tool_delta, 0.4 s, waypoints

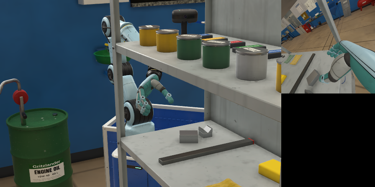R 56 505 1590, 46 51 -73, -88 12 -46, 87, tips 17 3 148, 25 108 149, 5 108 149, -15 110 145, -32 110 129. Camera 625, -1 28 96, 100 3 0

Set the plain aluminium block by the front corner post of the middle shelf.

R554464523515495450501t500500500i500500500m500500500r500500500l499502500
